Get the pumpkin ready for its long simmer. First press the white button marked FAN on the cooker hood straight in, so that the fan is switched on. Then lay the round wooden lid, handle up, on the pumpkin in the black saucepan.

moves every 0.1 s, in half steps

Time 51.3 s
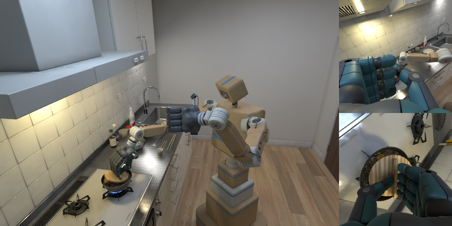C521 R403703521451579463437439452007t500483679i543516683m514516683r486516683l457516683e499660599 L491603488424521561565525572000t500499680i543491645m514491645r486491645l457491645e588652471

hold
Rt500513495
Rt500506498i500496499m500496499r500496499l500496499
Rt500499500i500501500m500501500r500501500l500501500
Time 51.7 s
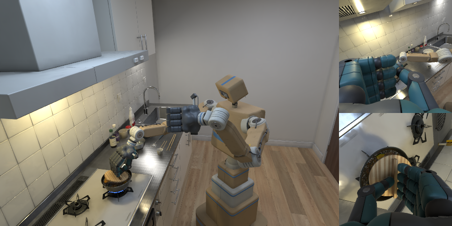C521 R403703521451579463437439452007t500483679i543516683m514516683r486516683l457516683e499660599 L491603488424521561565525572000t500499680i543491645m514491645r486491645l457491645e588652471

Ri500501500m500501500r500501500l500501500
Rt500498500i500502500m500502500r500502500l500502500
Rt500497500i500503500m500503500r500503500l500503500
R512496510t500495501i500504500m500504500r500504500l500504500 L503496505
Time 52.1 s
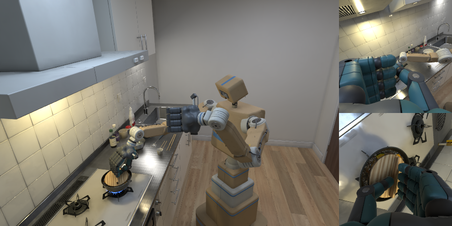C521 R403703521451579463437439453011t500481679i543518684m514518684r486518684l457518684e499661600 L491603488424521561565525572000t500499680i543491645m514491645r486491645l457491645e588652471

Rt500495501i500504500m500504500r500504500l500504500
Rt500495501
hold
hold
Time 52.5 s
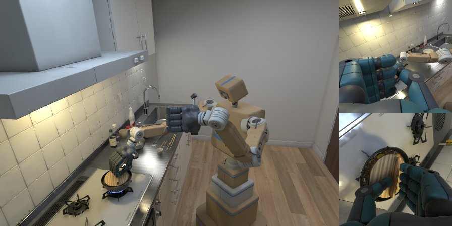C521 R403703521451579463437439453019t500477680i543522684m514522684r486522684l457522684e499661600 L491603488424521561565525572000t500499680i543491645m514491645r486491645l457491645e588652471

R514486512t500492501i500506500m500506500r500506500l500506500
R517472514t500496501i500501500m500501500r500501500l500501500
R519454518t500493500i500505500m500505500r500505500l500505500
R523440522500498500500t500498500i500500499m500500499r500500499l500500499
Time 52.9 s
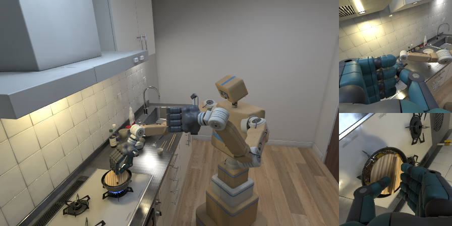C521 R404698522451579463437439453027t500472681i543525684m514525684r486525684l457525684e499664601 L491603488424521561565524572000t500499680i543491645m514491645r486491645l457491645e588652471

R532432527499498502500t500494500i500506500m500506500r500506500l500506500
R543432533t500490500i500510500m500510500r500510500l500510500
R553436539499500502500t500485500i500515500m500515500r500515500l500515500
R558436543497500503500t500482500i500517500m500517500r500517500l500517500
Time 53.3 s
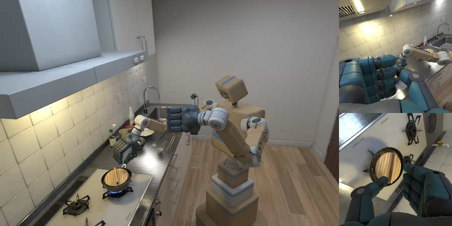C521 R413684529449577462438436453046t500464681i543535684m514535684r486535684l457535684e498673606 L491603488424521561565525572000t500499680i543491645m514491645r486491645l457491645e588652471

R555444543497500503500t500485500i500513500m500513500r500513500l500513500
R546450538
R534464528500500500500
R526474519
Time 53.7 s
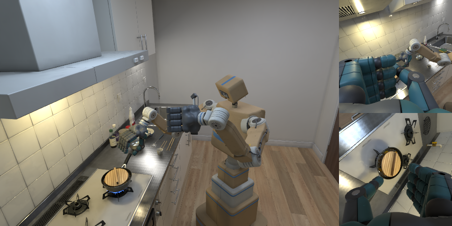C521 R423674536447575460440434455071t500451681i543547684m514547684r486547684l457547684e497679610 L491603488424521561565525572000t500499680i543491645m514491645r486491645l457491645e588652471

R515484510
R506490505
hold
hold
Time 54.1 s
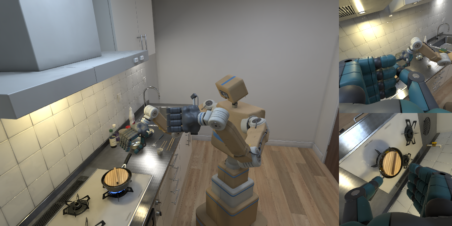C521 R424672537447575460440434455072t500449681i543548684m514548684r486548684l457548684e497679611 L491603488424521561565525572000t500499680i543491645m514491645r486491645l457491645e588652471

hold
hold
hold
hold
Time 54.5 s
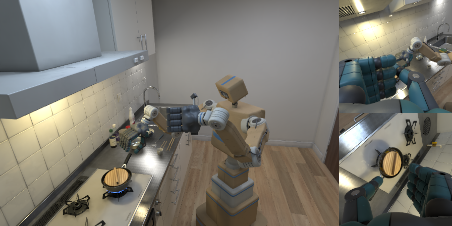C521 R424672537448575461440434455073t500449681i543548684m514548684r486548684l457548684e497679610 L491603488424521561565525572000t500499680i543491645m514491645r486491645l457491645e588652471

hold
hold
hold
hold
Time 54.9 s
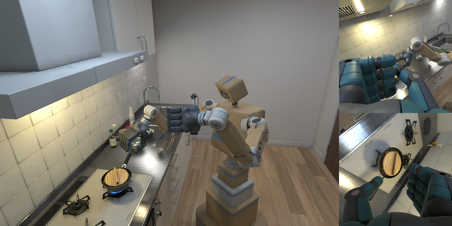C521 R424672537448575461440434455073t500449681i543548684m514548684r486548684l457548684e497679610 L491603488424521561565525572000t500499680i543491645m514491645r486491645l457491645e588652471

hold
hold
hold
hold
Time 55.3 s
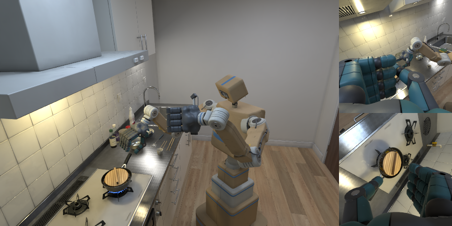C521 R424672537448575461440434455073t500449681i543548684m514548684r486548684l457548684e497679610 L491603488424521561565525572000t500499680i543491645m514491645r486491645l457491645e588652471

hold
hold
hold
hold
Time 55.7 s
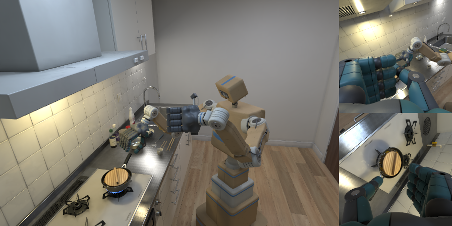C521 R424672537448575461440434455073t500449681i543548684m514548684r486548684l457548684e497679610 L491603488424521561565525572000t500499680i543491645m514491645r486491645l457491645e588652471

hold
hold
hold
hold
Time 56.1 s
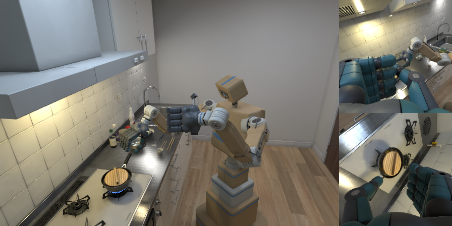C521 R424672537448575461440434455073t500449681i543548684m514548684r486548684l457548684e497679610 L491603488424521561565525572000t500499680i543491645m514491645r486491645l457491645e588652471

hold
hold
hold
hold
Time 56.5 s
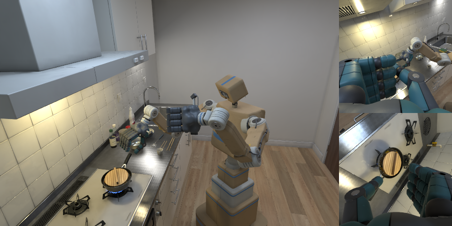C521 R424672537448575461440434455073t500449681i543548684m514548684r486548684l457548684e497679610 L491603488424521561565525572000t500499680i543491645m514491645r486491645l457491645e588652471

hold
hold
hold
hold
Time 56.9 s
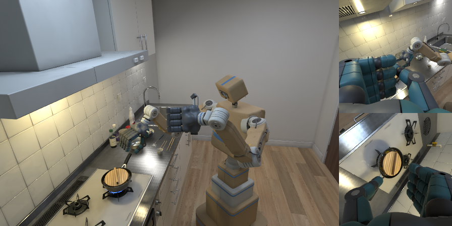C521 R424672537448575461440434455073t500449681i543548684m514548684r486548684l457548684e497679610 L491603488424521561565525572000t500499680i543491645m514491645r486491645l457491645e588652471

done
